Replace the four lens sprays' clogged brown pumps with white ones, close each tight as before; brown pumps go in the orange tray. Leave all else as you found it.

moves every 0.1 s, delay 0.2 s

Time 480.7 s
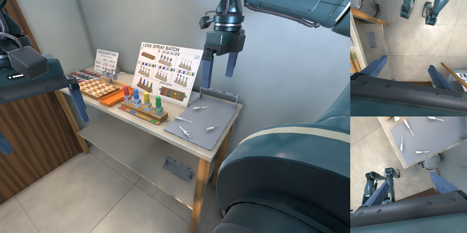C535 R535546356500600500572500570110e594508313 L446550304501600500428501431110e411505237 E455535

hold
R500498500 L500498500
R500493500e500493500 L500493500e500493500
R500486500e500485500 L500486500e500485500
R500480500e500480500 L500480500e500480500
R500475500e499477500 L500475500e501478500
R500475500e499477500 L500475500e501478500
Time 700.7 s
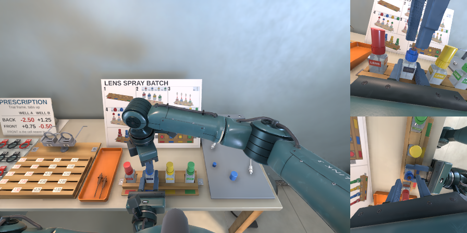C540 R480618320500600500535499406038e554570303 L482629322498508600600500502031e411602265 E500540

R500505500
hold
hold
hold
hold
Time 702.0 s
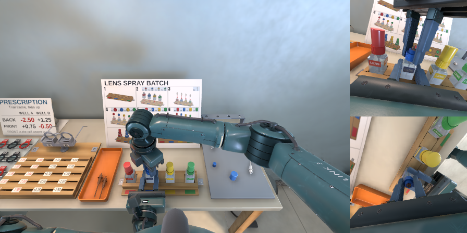C540 R480623320500600500583500444024e555568304 L482629323498508600600501502031e411602266 E500540

R500499501500446502500
R500499501500446502500
R500499500500446501500
R500499500500447501500e500490503
R499499500499447501500
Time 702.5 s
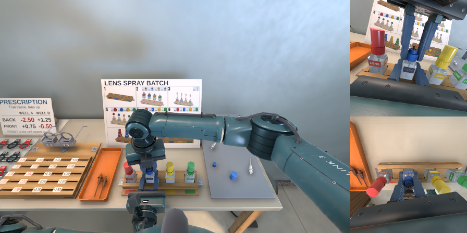C540 R480623320500600500586499551024e555563306 L482629323498509600600501502031e411602266 E500540

R500499501499447501500
R500499501499447502500
R500499501499446502500e501492502
R500499500499447501500
R500499501500447501500
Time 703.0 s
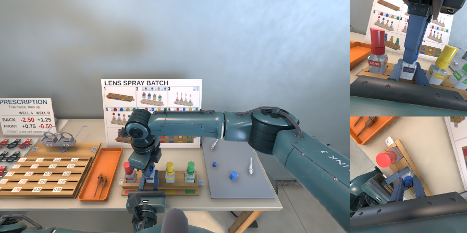C540 R480623320500600500512500599024e555559307 L482629323498509600600501502031e411602266 E500540

R500499501499447501500
R500499501499446501500e500493501
R500499501500447501500
R500499501500447501500
R500499501500447501500
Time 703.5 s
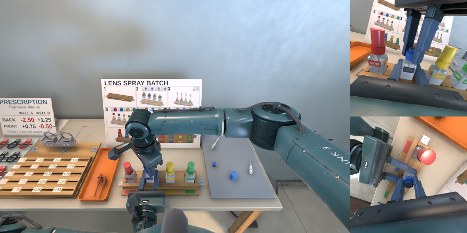C540 R480623319500600500415500553024e554556307 L482629323498509600600500502031e411602266 E500540

R500499501500448501500e500494501
R500499501500458501500
R499499501500470501510
R499499501499484501509
hold
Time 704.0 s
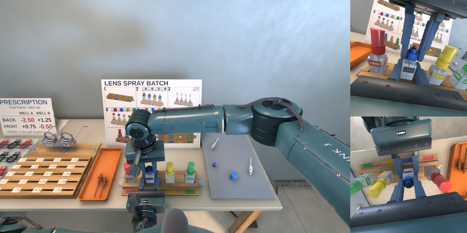C540 R480623320500600501404500472029e554554308 L482629323498509600600500502031e411602265 E500540

R500500500500500500500
R500500500500504500500
R500500500500523499500
R501500500500543499500
R500500500500552499500e501501500
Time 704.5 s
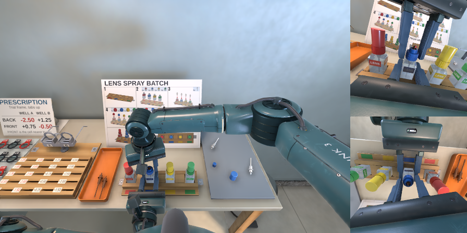C540 R480623320500600500403500475033e554555308 L482629322498508600600500502031e411602265 E500540

R500500500500553499500
R500500500500553499500
R500500500500553499500
R500500500500554499500
R500500500500554499500e501504499
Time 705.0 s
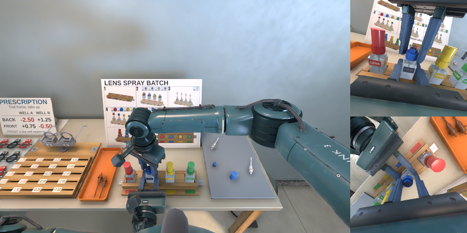C540 R480622320500600500425500566033e555557307 L482629322498508600600500502031e411602265 E500540

R500501500500553499500
R500501500500553499500
R500500500500554499500e500504499
R500500500500554499500
R500500500500553499500
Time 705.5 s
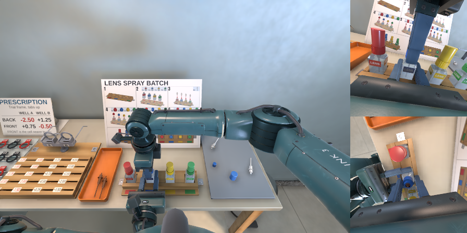C540 R480622320500600500528500596033e555560307 L482629322498508600600501502031e411602265 E500540

R501500500500553499500
R501500500500553499500e500505499
R500500500500554499500
R500500500500553499500
R500500500500553499500
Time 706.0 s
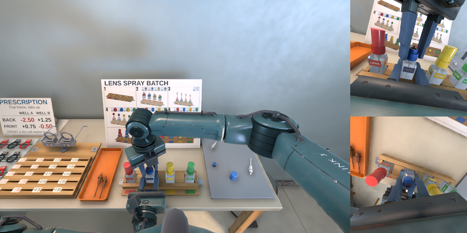C540 R480622320500600500593500536033e555563306 L482629322498508600600500502031e411602265 E500540

R500500500500553499500e500506498
R500501500500553499500
R499500500500553499500
R500500500500551499500
R500500500500542500500
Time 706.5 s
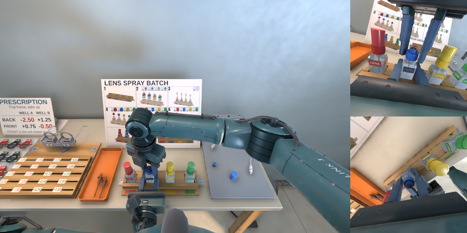C540 R480622320500600500573499432033e555568304 L482629322498508600600500502031e411602265 E500540

R500500500501530500500e501503499
R500500500501516499500
hold
hold
R500500500500500500483
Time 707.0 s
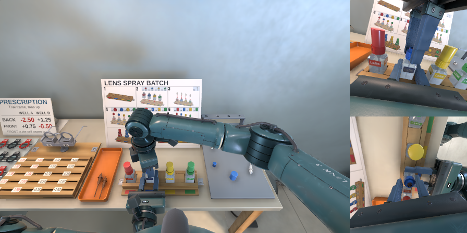C540 R480622320500600500533500406033e554570303 L482629322498508600600500502031e411602265 E500540

hold
hold
hold
hold
hold
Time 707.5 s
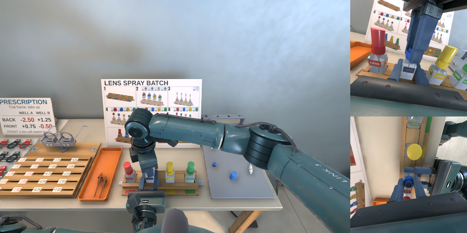C540 R480622319501600500533500406025e554570303 L482629323498508600600500502031e410602266 E500540

R500500501500477501500
R500500501500454501500
R500500501500447501500
R499500501499447501500e500488504
R500500501499446501500
R500500501500446501500
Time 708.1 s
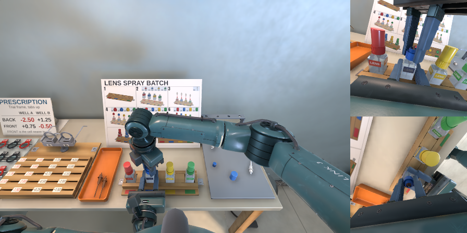C540 R480622320500600500583500444025e555566305 L482629323498508600600500502031e411602266 E500540

R500500500500446502500
R500500500500447501500e501490503
R500500501500447501500
R499500501500447501500
R500500501500447501500
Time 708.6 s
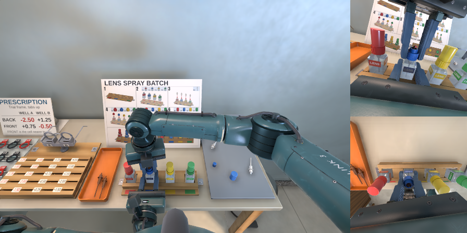C540 R480622320500600500586500551025e555562306 L482629323498508600600501502031e411602266 E500540

R500500501500447501500
R500500501499446501500e500491502
R500500501499446501500
R500499501500447501500
R500499501500447501500
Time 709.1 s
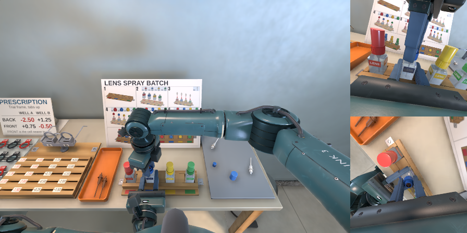C540 R480622320500600500501500600024e555558307 L482629323498509600600501502031e411602266 E500540

R500499501499447501500e500494501
R500499501499448501500
R500499501500447501500
R500499501500446501500e500494501
R500499501500447502500
